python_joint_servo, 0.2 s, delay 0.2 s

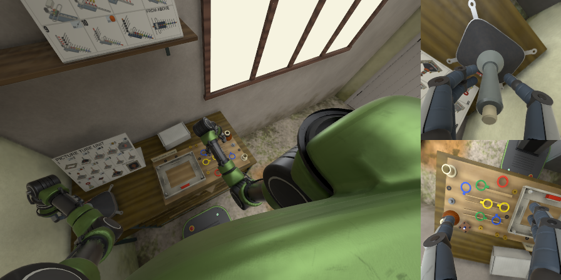R joints -7 3 109 -43 -104 -120, 461 -248 1055, -14 -6 -99, -35 94 0, 126, tips 0 -75 146, 12 74 147, -12 74 147. L joints 35 22 74 -40 -96 -92, 469 574 999, 0 0 -100, -60 80 0, 45, tips 0 32 145, 12 -31 147, -12 -31 147. Torso joints 817. Base. Camera 96 -28 1808, 47 -23 -85, -43 -90 0
right.servo_j([-0.130, 0.047, 1.898, -0.742, -1.818, -2.092])
right.gripper.move(0.126)
right.move_thumb(0.000, -0.075, 0.146)
right.move_index(0.012, 0.074, 0.147)
right.move_middle(-0.012, 0.074, 0.147)
left.servo_j([0.604, 0.386, 1.288, -0.703, -1.675, -1.601])
left.gripper.move(0.045)
left.move_thumb(0.000, 0.032, 0.145)
left.move_index(0.012, -0.031, 0.147)
left.move_middle(-0.012, -0.031, 0.147)
torso.move(0.817)
base.move(0.000, 0.000, 0.000)

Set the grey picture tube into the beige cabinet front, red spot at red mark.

left.servo_j([0.604, 0.388, 1.282, -0.703, -1.670, -1.597])
left.gripper.move(0.036)
left.move_thumb(0.000, 0.027, 0.145)
left.move_index(0.012, -0.026, 0.147)
left.move_middle(-0.012, -0.026, 0.147)
